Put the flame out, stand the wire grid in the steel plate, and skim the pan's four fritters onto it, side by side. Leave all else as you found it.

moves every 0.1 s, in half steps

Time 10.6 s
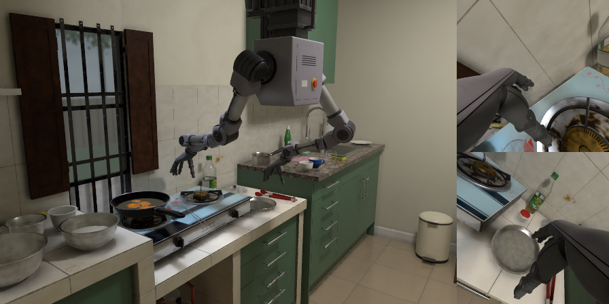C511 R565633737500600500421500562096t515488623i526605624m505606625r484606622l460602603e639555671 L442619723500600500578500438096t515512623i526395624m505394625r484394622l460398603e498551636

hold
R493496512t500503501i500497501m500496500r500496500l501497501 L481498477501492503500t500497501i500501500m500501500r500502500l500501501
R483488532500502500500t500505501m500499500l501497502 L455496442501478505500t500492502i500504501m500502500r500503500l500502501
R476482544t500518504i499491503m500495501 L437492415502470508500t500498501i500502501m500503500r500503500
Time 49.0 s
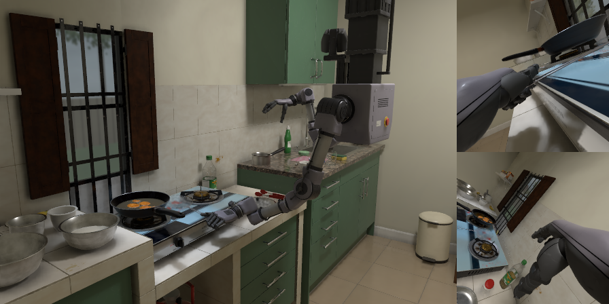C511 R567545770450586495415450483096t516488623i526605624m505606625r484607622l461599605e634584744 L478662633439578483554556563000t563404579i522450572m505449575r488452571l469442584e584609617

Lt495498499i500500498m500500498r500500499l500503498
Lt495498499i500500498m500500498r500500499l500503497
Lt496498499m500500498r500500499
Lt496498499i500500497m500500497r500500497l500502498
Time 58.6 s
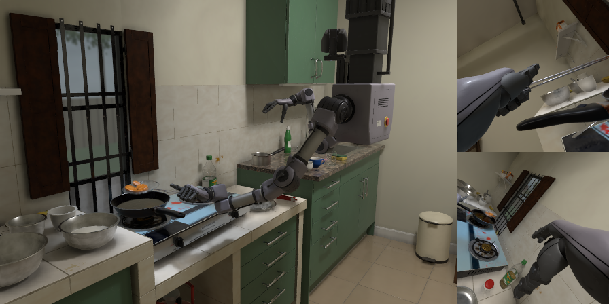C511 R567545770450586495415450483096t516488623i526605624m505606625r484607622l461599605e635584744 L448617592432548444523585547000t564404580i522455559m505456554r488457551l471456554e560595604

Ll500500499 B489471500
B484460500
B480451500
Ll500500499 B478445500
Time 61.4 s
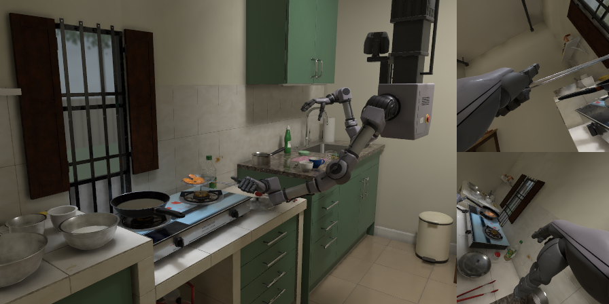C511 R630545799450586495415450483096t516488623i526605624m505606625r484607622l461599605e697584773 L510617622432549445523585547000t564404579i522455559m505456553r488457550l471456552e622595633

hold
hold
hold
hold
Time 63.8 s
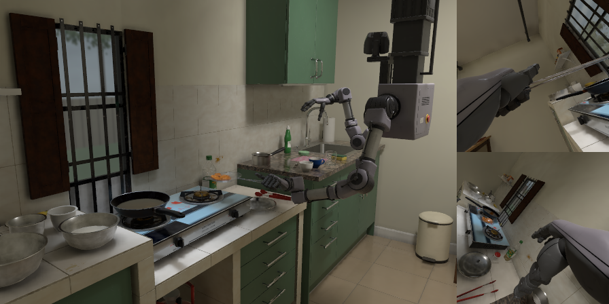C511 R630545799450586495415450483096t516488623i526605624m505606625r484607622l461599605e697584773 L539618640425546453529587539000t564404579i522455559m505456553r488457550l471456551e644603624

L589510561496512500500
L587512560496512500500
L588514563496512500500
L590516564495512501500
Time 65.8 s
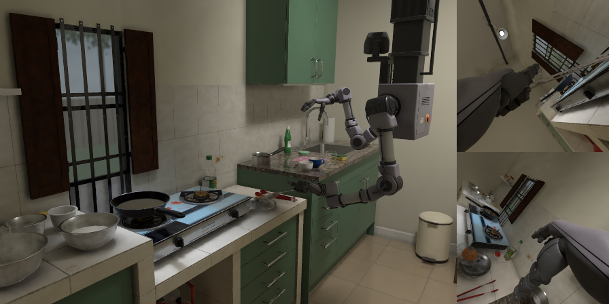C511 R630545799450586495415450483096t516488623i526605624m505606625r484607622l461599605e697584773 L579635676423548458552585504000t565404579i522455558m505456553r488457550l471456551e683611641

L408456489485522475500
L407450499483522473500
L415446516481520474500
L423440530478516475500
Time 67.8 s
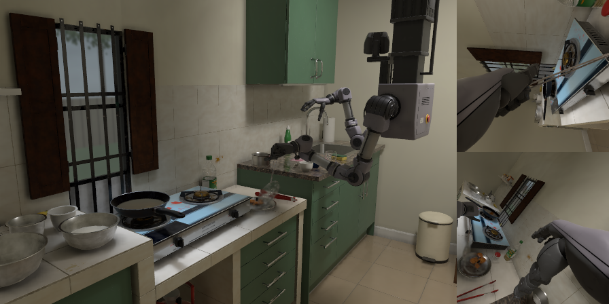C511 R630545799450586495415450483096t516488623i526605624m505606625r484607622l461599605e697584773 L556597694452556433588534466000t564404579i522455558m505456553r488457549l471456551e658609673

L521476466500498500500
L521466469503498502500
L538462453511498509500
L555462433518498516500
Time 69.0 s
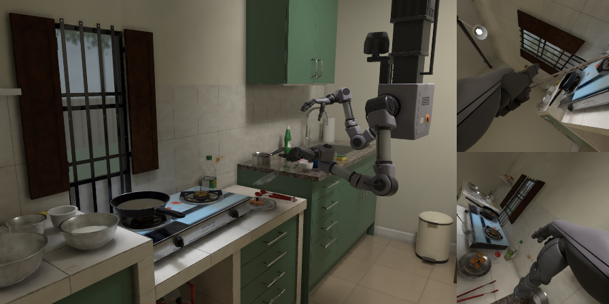C511 R630545799450586495415450483096t516488623i526605624m505606625r484607622l461599605e697584773 L569595658436561453569572499000t564404579i522455558m505456553r488457549l471456551e669608624

L456558461532488524500
L446566469533488523500
L434574481533488523500
L426576490533488523500
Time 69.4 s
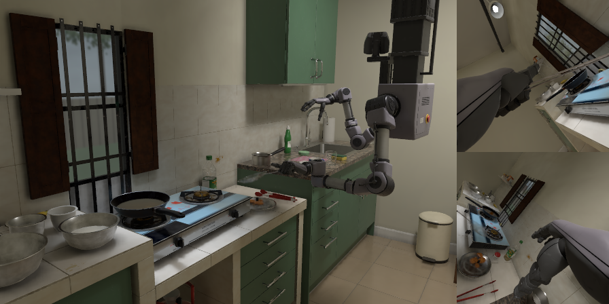C511 R630545799450586495415450483096t516488623i526605624m505606625r484607622l461599605e697584773 L557609652429559461556580521000t564404579i522455558m505456553r488457549l471456551e661604616

L419580498531490521500
L420576505527492521500
L428566510525492517500
L446548512519494514500
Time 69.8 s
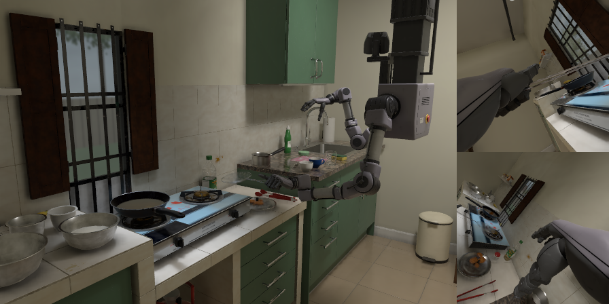C511 R630545799450586495415450483096t516488623i526605624m505606625r484607622l461599605e697584773 L541624653424556467543582539000t564404579i522455558m505456553r488457549l471456551e651607626

L469528509512498507500
L489510503
hold
hold
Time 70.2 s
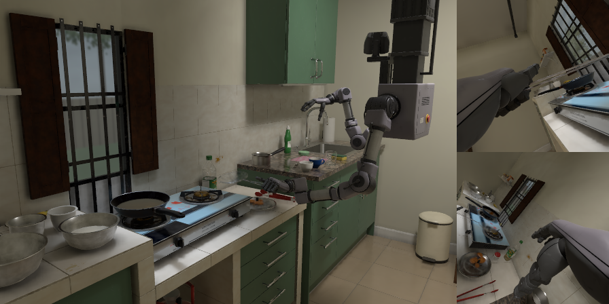C511 R630545799450586495415450483096t516488623i526605624m505606625r484607622l461599605e697584773 L538626654423555468541581541000t564404579i522455558m505456553r488457549l471456551e648607630

hold
hold
L504484524486504503500
L507468546471508508500
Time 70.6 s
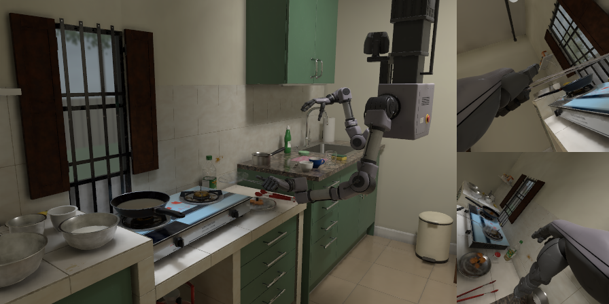C511 R630545799450586495415450483096t516488623i526605624m505606625r484607622l461599605e697584773 L539625655422553467541583538000t564404579i522455558m505456553r488457549l471456551e649607631

L510460560466510510500
L511460558466512510500
L511460556466512510500
L509462555466512510500
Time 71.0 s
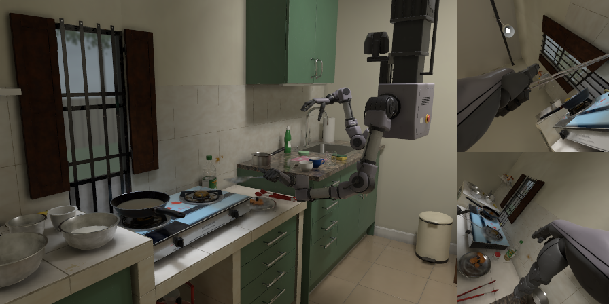C511 R630545799450586495415450483096t516488623i526605624m505606625r484607622l461599605e697584773 L541615669416537460537593509000t564404579i522455558m505456553r488457549l471456551e650608635

L508462556466512510500
L508460556464512509500
L509460555464512509500
L509460555466512510500
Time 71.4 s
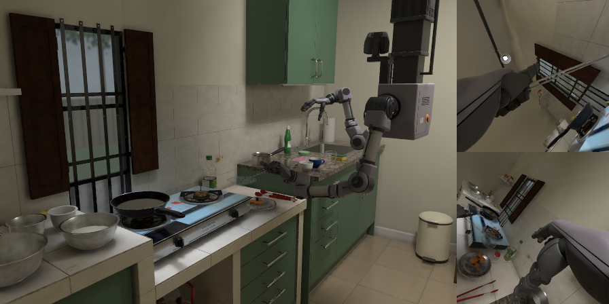C511 R630545799450586495415450483096t516488623i526605624m505606625r484607622l461599605e697584773 L543607680411521459530593481000t564404579i522455558m505456553r488457549l471456551e650609637

L509460555466512510500
L509460555466512510500
L508460552466512510500
L507460554464512509500
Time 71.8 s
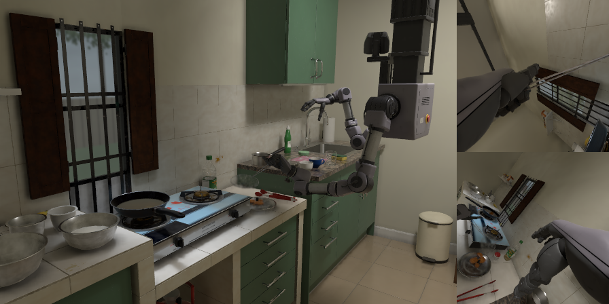C511 R630545799450586495415450483096t516488623i526605624m505606625r484607622l461599605e697584773 L544599691408507463523588458000t564404579i522455558m505456553r488457549l471456551e649609638

L507460554464512509500
L509460555466512510500
L509458555466512510500
L507458554464512509500
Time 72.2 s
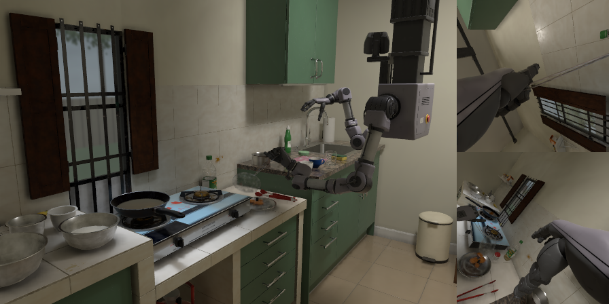C511 R630545799450586495415450483096t516488623i526605624m505606625r484607622l461599605e697584773 L547589704405490471513573433000t564404579i522455558m505456553r488457549l471456551e648608638

L507458554464512509500
L508460552466512510500
L508458552464512509500
L507458554464512509500
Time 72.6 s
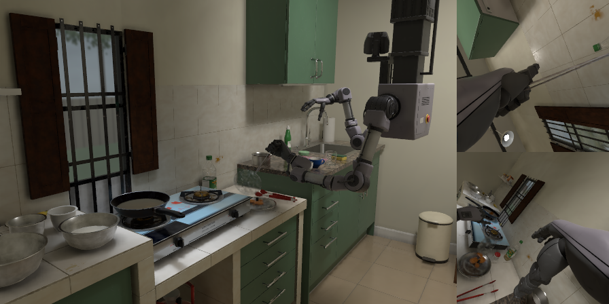C511 R630545799450586495415450483096t516488623i526605624m505606625r484607622l461599605e697584773 L548580715404478483503553415000t564404579i522455558m505456553r488457549l471456551e645608638

L507458554464512509500
L507460551464512509500
L505468545467512508500
L503482537473510507500
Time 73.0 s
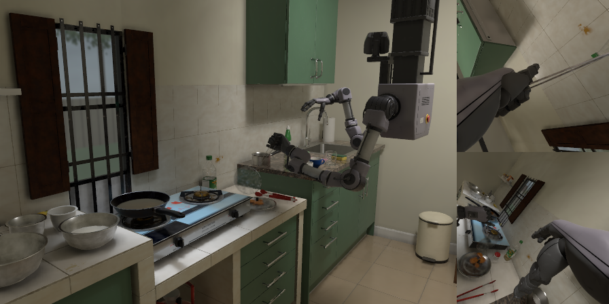C511 R630545799450586495415450483096t516488623i526605624m505606625r484607622l461599605e697584773 L550573725405470495495533406000t564404579i522455558m505456553r488457549l471456551e641606639

L500508523481508505500
L495532509487504502500
L490552494495502501500r500499498
L488562488
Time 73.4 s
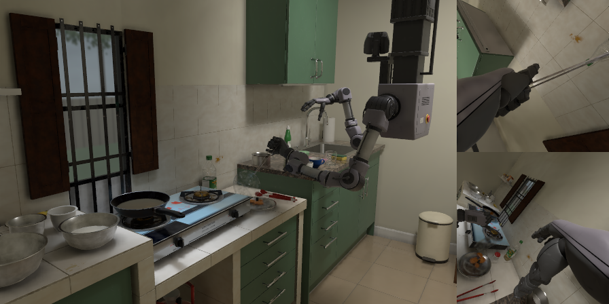C511 R630545799450586495415450483096t516488623i526605624m505606625r484607622l461599605e697584773 L548580727405468501491523403000t564404579i522455558m505456553r488457549l471456551e639606638

L494544491500502500500
hold
L500500500
Ll500500499
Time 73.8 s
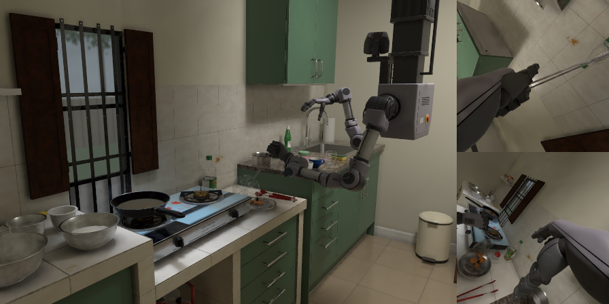C511 R630545799450586495415450483096t516488623i526605624m505606625r484607622l461599605e697584773 L548584727405468502490523403000t564404579i522455558m505456553r488458549l471456551e639605637

L500500500499500502500
L500502500496496502500
L500506500496494502500
L501516498
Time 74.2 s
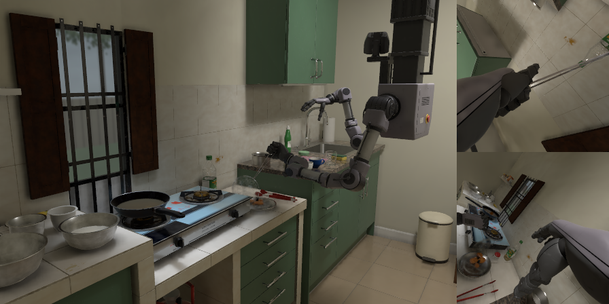C511 R630545799450586495415450483096t516488623i526605624m505606625r484607622l461599605e697584773 L548585727405467501492521403000t564404579i522455558m505456553r488458549l471456550e640606637

L499522497
L500518500
L503506507
L509502512
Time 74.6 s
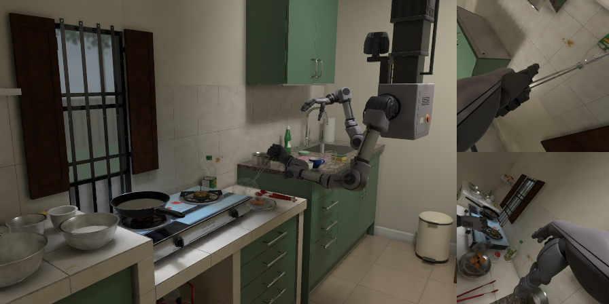C511 R630545799450586495415450483096t516488623i526605624m505606625r484607622l461599605e697584773 L549588727406467500492521403000t564404579i522455558m505456553r488458549l471456550e641606638

L512500514
L514500516
L513498517
L513498517
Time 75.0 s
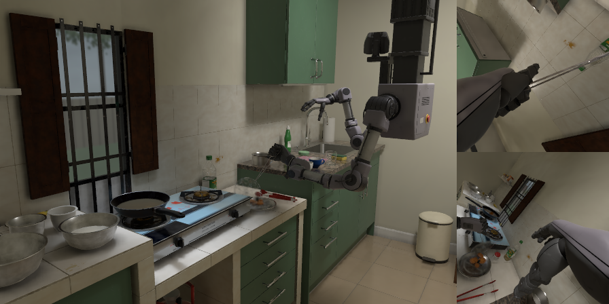C511 R630545799450586495415450483096t516488623i526605624m505606625r484607622l461599605e697584773 L551588730406467500493521402000t564404579i522455558m505456553r488458549l471456550e643607641

L512498514
L510500511
L506498506
L498490499
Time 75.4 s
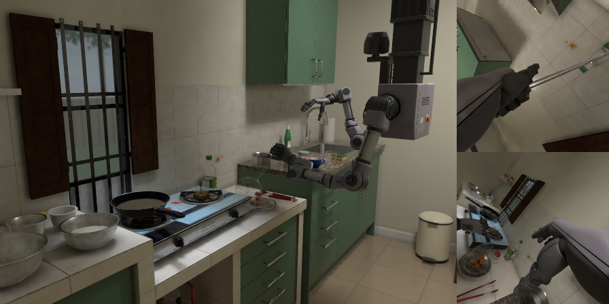C511 R630545799450586495415450483096t516488623i526605624m505606625r484607622l461599605e697584773 L553588732406467500493521402000t564404579i522455558m505456553r488458549l471456550e645608643

L494474494
L495440497
L500414500
L499420495507498500500
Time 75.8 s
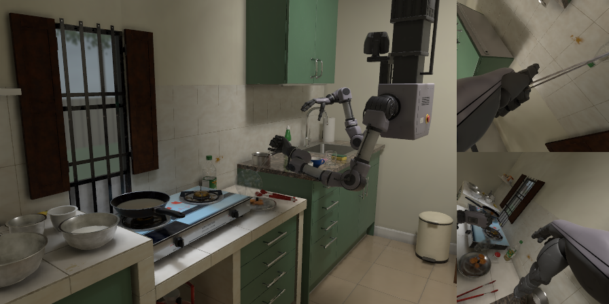C511 R630545799450586495415450483096t516488623i526605624m505606625r484607622l461599605e697584773 L553575732405467500492521403000t564404579i522455558m505456553r488458549l471456550e643607643

L497448482514496499500
L496486467523492497500
L494514456529490494500
L492532451535490493500
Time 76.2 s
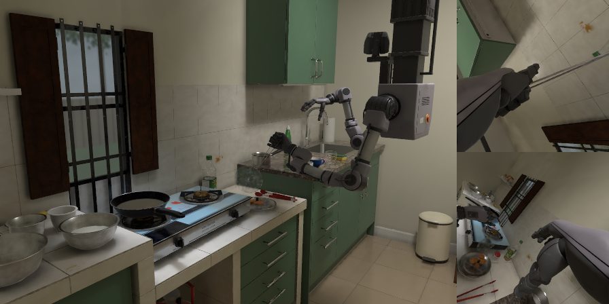C511 R630545799450586495415450483096t516488623i526605624m505606625r484607622l461599605e697584773 L551573724405472490499538408000t564404579i522455558m505456553r488458549l471456550e644608643

L492538448535490493500
L490540447535488493500
L491542445535488493500
L490540447536488494500
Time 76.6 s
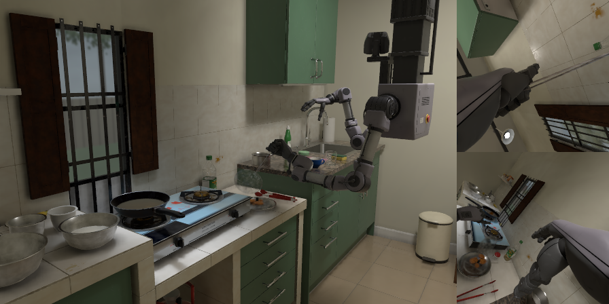C511 R630545799450586495415450483096t516488623i526605624m505606625r484607622l461599605e697584773 L549581714404480479507557418000t564404579i522455558m505456553r488458549l471456550e647608640

L490540447537488492500
L490540447537488492500
L491540445536488491500
L491540445536488491500
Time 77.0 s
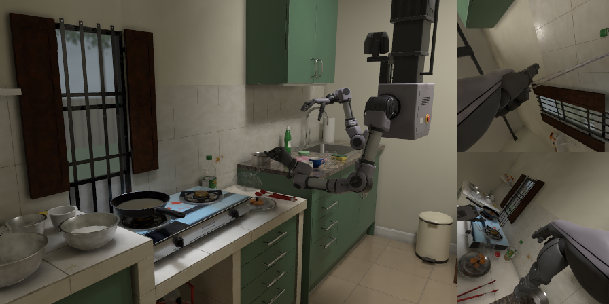C511 R630545799450586495415450483096t516488623i526605624m505606625r484607622l461599605e697584773 L547591701406495467518577439000t564404579i522455558m505456553r488458549l471456550e649609639

L491538445535488493500
L488538446536488494500
L488538446536488494500
L489540444537488492500
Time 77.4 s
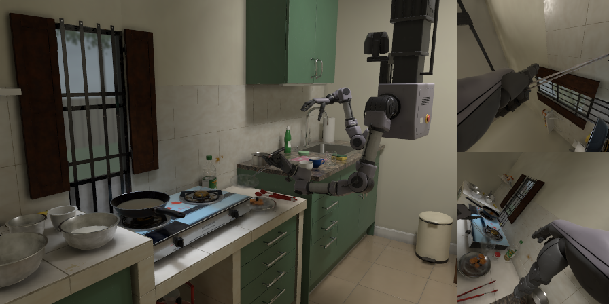C511 R630545799450586495415450483096t516488623i526605624m505606625r484607622l461599605e697584773 L545599689409509460526589462000t564404579i522455558m505456553r488458549l471456550e650609639

L489540444536488491500
L491538445536490491500
L489538444537488492500
L489538444537488492500
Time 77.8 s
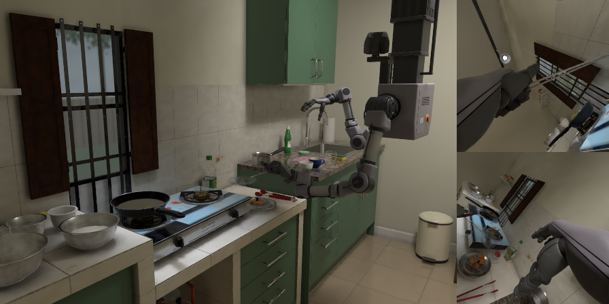C511 R630545799450586495415450483096t516488623i526605624m505606625r484607622l461599605e697584773 L543608677413525458534593487000t564404579i522455558m505456553r488458549l471456550e650609637

L488538446536488491500
L489538444536490491500
L489536444535490493500
L490536443536488494500
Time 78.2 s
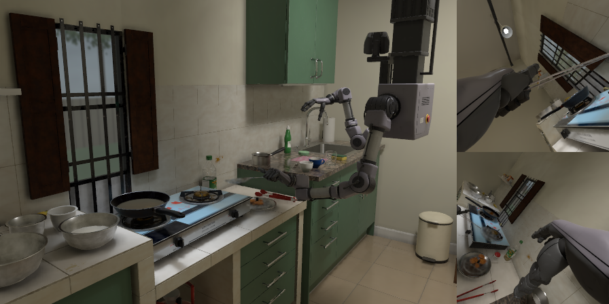C511 R630545799450586495415450483096t516488623i526605624m505606625r484607622l461599605e697584773 L541617665418541460539591513000t564404579i522455558m505456553r488458549l471456550e650608634

L490538443537488492500
L489538444536488491500
L490536447533490492500
L492522467522494495500
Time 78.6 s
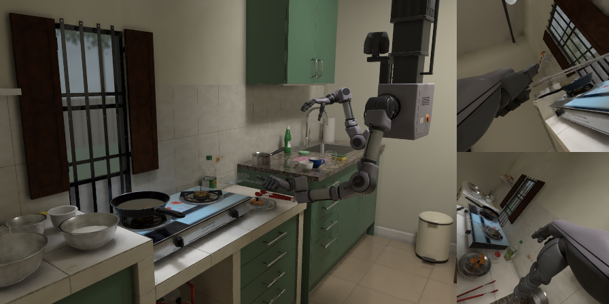C511 R630545799450586495415450483096t516488623i526605624m505606625r484607622l461599605e697584773 L539625654424555466543582537000t564404579i522455558m505456553r488458549l471456550e649607630

L498508487
hold
L501500503502498501500
hold
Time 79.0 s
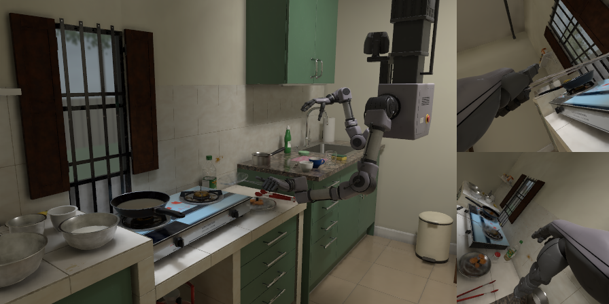C511 R630545799450586495415450483096t516488623i526605624m505606625r484607622l461599605e697584773 L539626654424556466543582539000t564404579i522455558m505456553r488458549l471456550e649607630

hold
L500498500 B500501500
B503506500
B507516500
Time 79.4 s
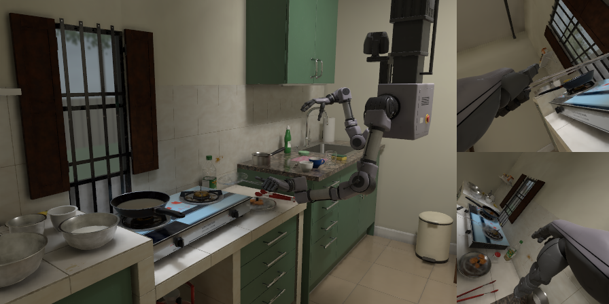C511 R629545799450586495415450483096t516488623i526605624m505606625r484607622l461599605e696584773 L538626653425556466543582539000t564404579i522455558m505456553r488458549l471456550e648607630

B512529500
B516541500
B520549500
B523555500
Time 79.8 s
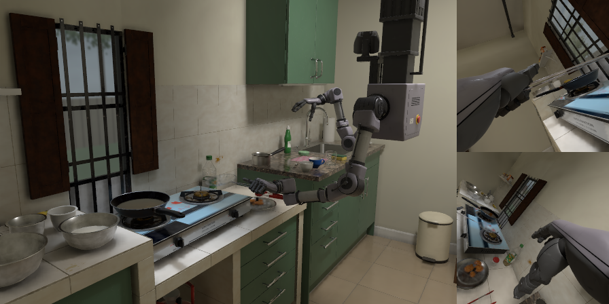C511 R612545791450586495415450483096t516488623i526605624m505606625r484607622l461599605e681584766 L520626645424556466542582539000t564404579i522455558m505456553r488458549l471456550e633607623

B525560500
B526563500
B525561500
B525559499
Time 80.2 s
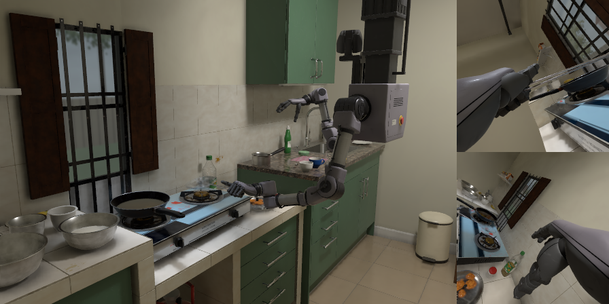C511 R589545781450586495415450483096t516488623i526605624m505606625r484607622l461599605e656584755 L498626635424556466542582539000t564404579i522455558m505456553r488458549l471456550e608607612

B522553499
B519545500
B514534500
B510523500
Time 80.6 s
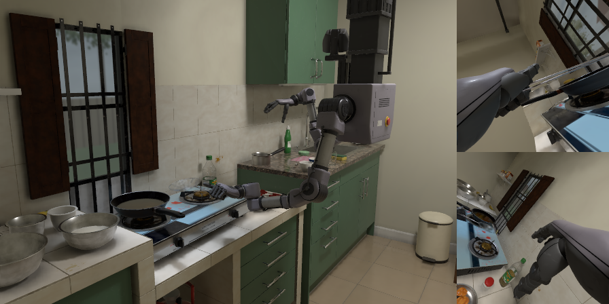C511 R568545772450586495415450483096t516488623i526605624m505606625r484607622l461599605e637584746 L477625626424556466542582539000t564404579i522455558m505456553r488458549l471456550e588607603

B505511500
hold
hold
hold
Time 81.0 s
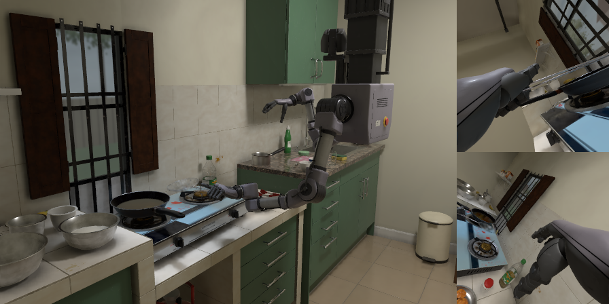C511 R567545771450586495415450483096t516488623i526605624m505606625r484607622l461599605e634584745 L476626626424556466543582539000t564404579i522455558m505456553r488458549l471456550e586607602

hold
hold
hold
hold
